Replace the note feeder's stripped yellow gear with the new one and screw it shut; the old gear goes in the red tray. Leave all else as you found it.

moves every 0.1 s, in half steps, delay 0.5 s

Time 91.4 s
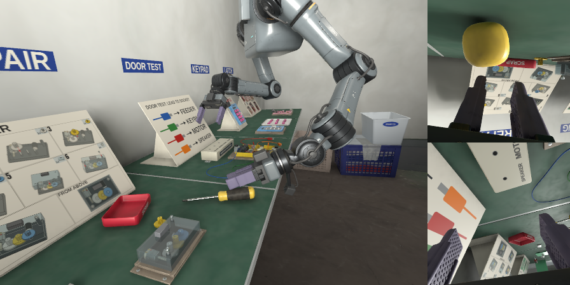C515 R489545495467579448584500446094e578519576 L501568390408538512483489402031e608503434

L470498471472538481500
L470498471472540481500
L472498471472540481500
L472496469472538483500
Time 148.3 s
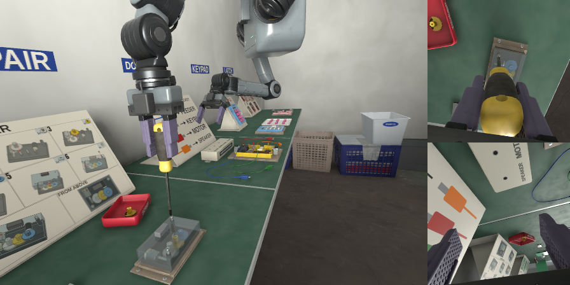C515 R489545495467579448584500446094e578519576 L469536359500600500596500473035e504404391

L500500500500388500500
L500500500498388500500
L500500500498388500500
L500500500500390500500
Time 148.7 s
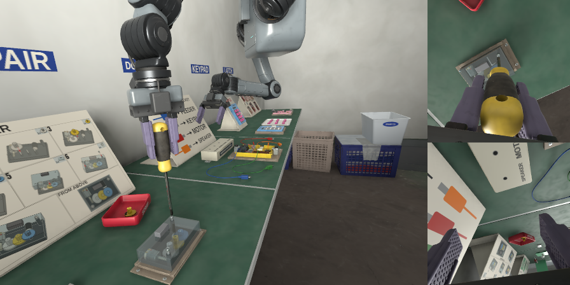C515 R489545495467579448584500446094e578519576 L469536359500600500584500554035e512407384

L498500500500390500500e519522484
L500500500500388500500
L500500500500388500500
L500500500500388500500
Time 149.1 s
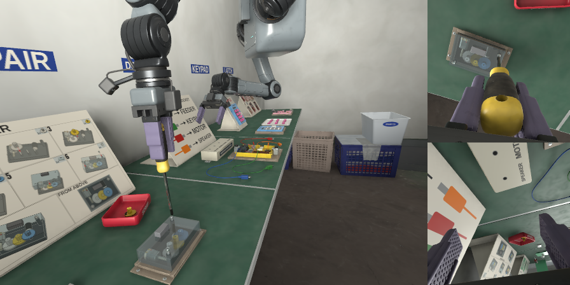C515 R489545495467579448584500446094e578519576 L469536359500600500513500599035e519412378

L498500500500388500500
L500500500500388500500
L500500500500388500500
L500500500500388500500
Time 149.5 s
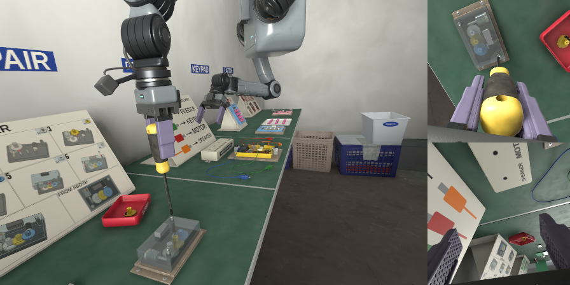C515 R489545495467579448584500446094e578519576 L469536359500600500434500575035e524417374

L498500500500388500500
L500500500500388500500
L500500500500390500500
L500500500500388500500e500502500
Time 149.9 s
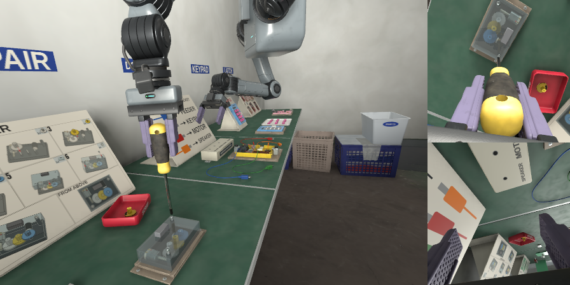C515 R489545495467579448584500446094e578519576 L469536359500600500400500498035e529423371

L500500500500388500500
L500498500500388500500e500500500
L502500500500388500500
L498498500500388500500
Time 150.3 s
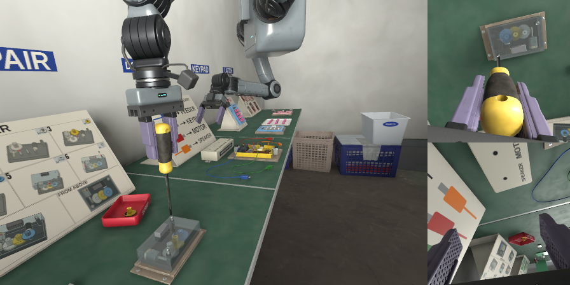C515 R489545495467579448584500446094e578519576 L469536359500600500436500423035e531427370

L500500500500388500500
L500500500500388500500
L502500500500396500500
L500500500500436500500
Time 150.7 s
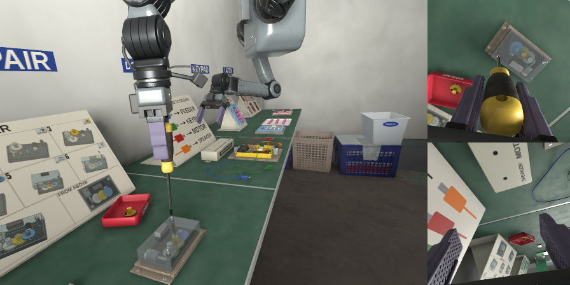C515 R489545495467579448584500446094e578519576 L469536359500600500516500401035e531428369

L500500500500478502500
hold
L500500500500500500500
hold
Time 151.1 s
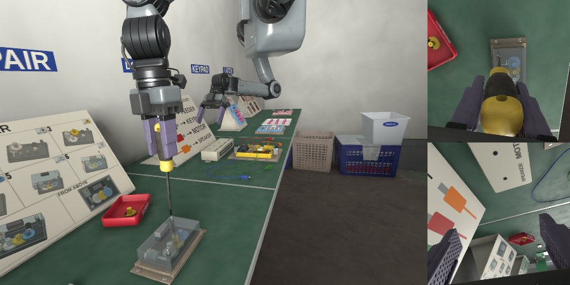C515 R489545495467579448584500446094e578519576 L469536359500600500585500447035e532430369

hold
hold
hold
L500510502
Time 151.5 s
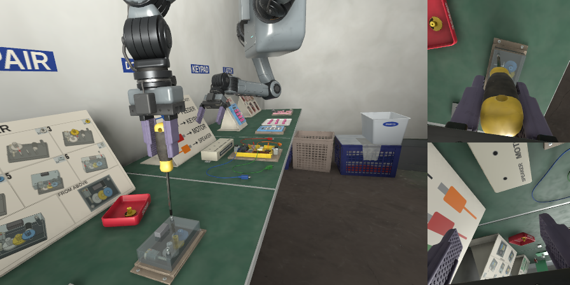C515 R489545495467579448584500446094e578519576 L469536359500600500593500464035e533431368

L500518502500508500500e487494505
L500512500500548500500e481480508
L502508500500590500500
L502508500500610500500
L502508500500614500500
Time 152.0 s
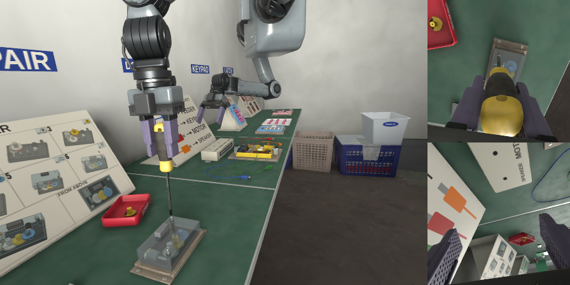C515 R489545495467579448584500446094e578519576 L469536359500600500593500464035e533431369

L502508500500614500500
L502508502498614502500
L502508502498614502500
L500508502498614500500
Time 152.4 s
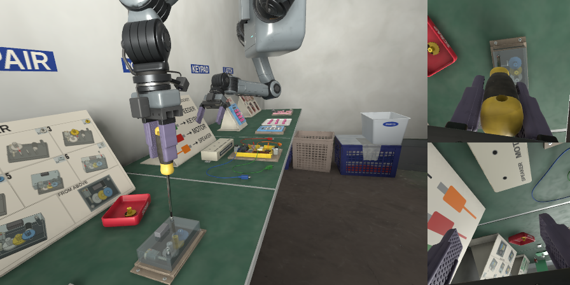C515 R489545495467579448584500446094e578519576 L469538359500600500568500426035e530427370

L500508502500614500500
L500508502500616500500
L502508502498616500500
L502508502498614502500
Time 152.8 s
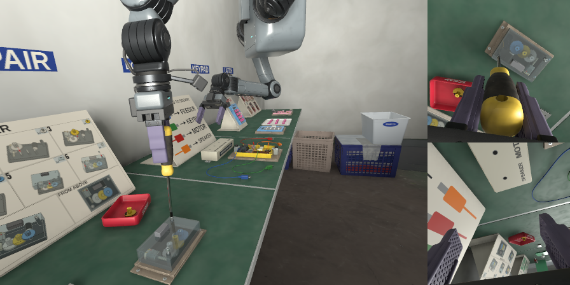C515 R489545495467579448584500446094e578519576 L469538359500600500488500401035e527423371

L502508502500614500500
L500508502500614500500
L502508502498614500500
L502508502498616500500
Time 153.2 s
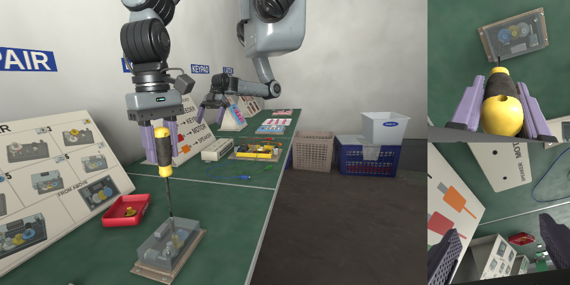C515 R489545495467579448584500446094e578519576 L468538359500600500416501446035e522417375

L502508502500614500500
L503508504500614500500
L505508503500614500500e480498514
L505508503498614498500e494502503
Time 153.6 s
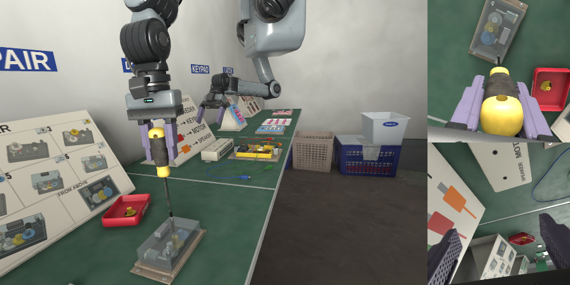C515 R488545495467579448584500446094e578519576 L468538359500600500404500529035e517412379

L504508501498614498500e500504498
L504508499500614500500e498506498
L504508499500614500500e496504501
L504508499498616500500e500506498
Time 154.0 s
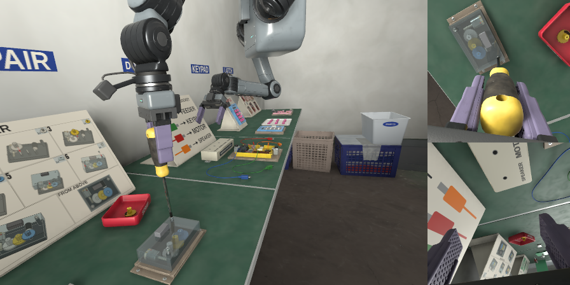C515 R488545495467579448584500446094e578519576 L468538359499600500460500592035e510408385

L504508499498614500500e500506498
L504508497498614500500e494502503
L502508498496614501500e491502506
L502508498496614501500e482498514
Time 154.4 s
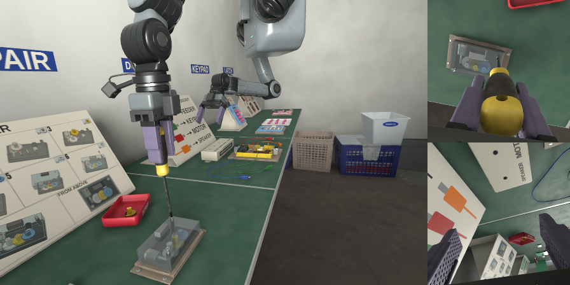C515 R488545495467579448584500446094e578519576 L468538359500600501544499590035e510408385

L502508498498614500500
L500506500498608500500e455494539
L500496502496566501500
L500488502496516501500
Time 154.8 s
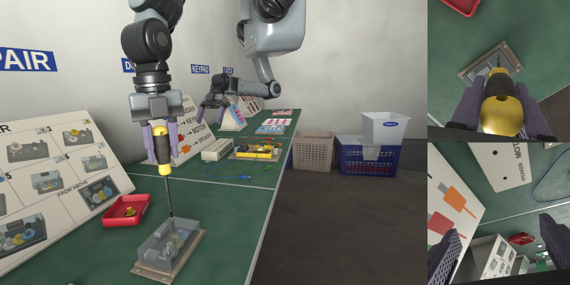C515 R489545495467579448584500446094e578519576 L469538359500600501597500524035e510408385

L500488498500456500500
L502494498500410500500
L500498500500392500500
L500500502500390500500
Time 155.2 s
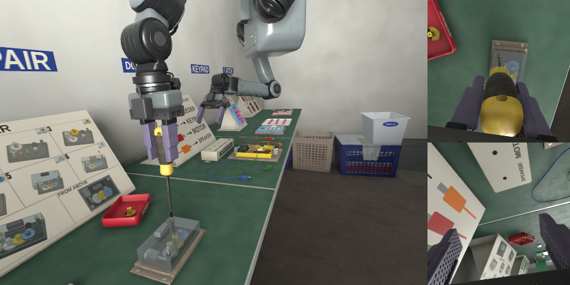C515 R489545495467579448584500446094e578519576 L469538359500600501585500447035e504406390

L498500500500388500500
L498500500500388500500
L500500500500390502500
L500500500500390502500
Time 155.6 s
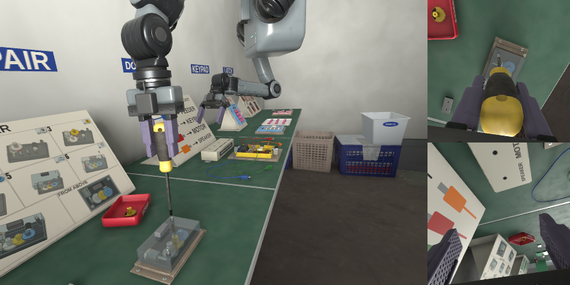C515 R489545495467579448584500446094e578519576 L469536359500600500599500487035e506405389

L500500500500388500500
L500498500500388498500
L500500500500388500500
L500500500500388500500
